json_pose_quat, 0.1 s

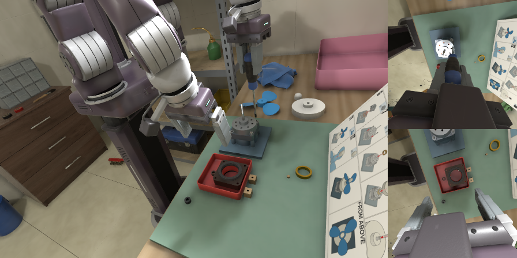R 380 -232 214, 3 26 -97, 99 -10 1, 94. L 432 -15 272, 0 0 -100, 95 -31 -1, 29. Base. Camera 584 -545 497, -49 66 -57, 87 43 -24
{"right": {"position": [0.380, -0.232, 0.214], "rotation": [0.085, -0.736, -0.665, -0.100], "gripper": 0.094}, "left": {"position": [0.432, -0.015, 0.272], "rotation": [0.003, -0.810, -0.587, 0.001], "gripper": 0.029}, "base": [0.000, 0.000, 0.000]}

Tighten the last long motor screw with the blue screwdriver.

{"right": {"rotation": [0.086, -0.735, -0.665, -0.100]}, "left": {"position": [0.434, -0.036, 0.270], "rotation": [-0.001, -0.646, -0.764, -0.001], "gripper": 0.000}}
